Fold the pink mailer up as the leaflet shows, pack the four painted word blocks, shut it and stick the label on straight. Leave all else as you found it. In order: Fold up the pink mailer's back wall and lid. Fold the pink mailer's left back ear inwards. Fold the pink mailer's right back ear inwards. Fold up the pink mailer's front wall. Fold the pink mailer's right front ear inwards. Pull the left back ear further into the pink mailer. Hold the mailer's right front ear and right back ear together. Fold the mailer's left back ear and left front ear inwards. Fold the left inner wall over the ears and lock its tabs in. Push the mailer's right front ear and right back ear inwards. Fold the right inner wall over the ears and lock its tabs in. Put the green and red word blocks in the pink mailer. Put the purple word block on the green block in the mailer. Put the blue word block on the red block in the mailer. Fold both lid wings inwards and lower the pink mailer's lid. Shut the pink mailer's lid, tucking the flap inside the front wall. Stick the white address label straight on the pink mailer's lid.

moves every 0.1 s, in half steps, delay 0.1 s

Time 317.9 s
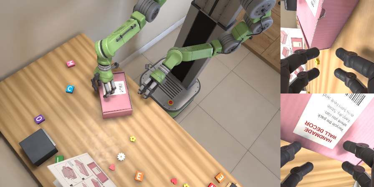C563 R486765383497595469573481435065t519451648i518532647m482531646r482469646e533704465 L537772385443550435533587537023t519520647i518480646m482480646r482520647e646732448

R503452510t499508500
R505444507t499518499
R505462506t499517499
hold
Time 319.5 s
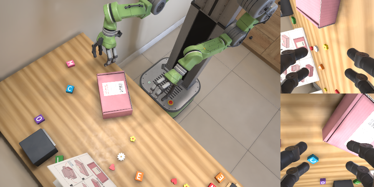C563 R483745427481594473572494431060t518462647i518538647m482538646r482462646e546715493 L555751373446566447567571520059t519538647i518462646m482462646r482538647e649721453

R494474605505504509500 L537454476495522470500
R496482571505504507500 L526470483498514480500
R499492530
hold
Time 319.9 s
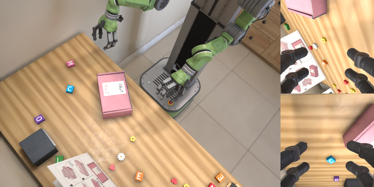C563 R482742442475594476570500429060t518462647i518538647m482538646r482462646e551717500 L561745370450572451578561511060t519538647i518462646m482462646r482538647e646719451

L500500498500500500500
hold
hold
L502498504
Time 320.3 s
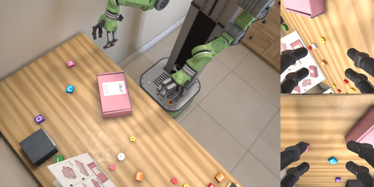C563 R481742441476594477570501429060t518462647i518538647m482538646r482462646e551717500 L560745369451572452578561511060t519538647i518462646m482462646r482538647e646719451

hold
hold
L504498504
L507498505
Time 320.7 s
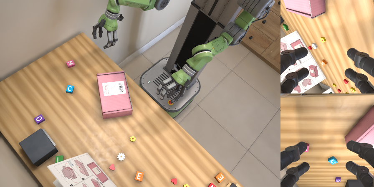C563 R481742442476594477570500429060t518462647i518538647m482538646r482462646e551717500 L561745369451572451578561511060t519538647i518462646m482462646r482538647e646718451

hold
hold
hold
hold
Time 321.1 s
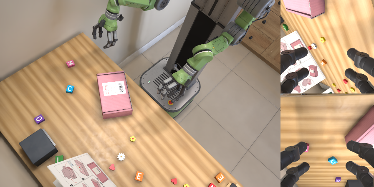C563 R481742442476594477570500429060t518462647i518538647m482538646r482462646e551717500 L561745370451572451578561511060t519538647i518462646m482462646r482538647e646718452

hold
hold
hold
L502498502
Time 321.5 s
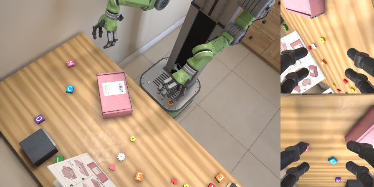C563 R481742442476594477570500429060t518462647i518538647m482538646r482462646e551717500 L561745370451572451578561511060t519538647i518462646m482462646r482538647e646718452

hold
hold
hold
hold
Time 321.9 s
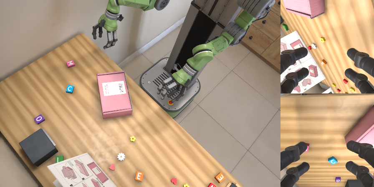C563 R481742442476594477570500429060t518462647i518538647m482538646r482462646e551717500 L561745370451572451578561511060t519538647i518462646m482462646r482538647e646718452

done
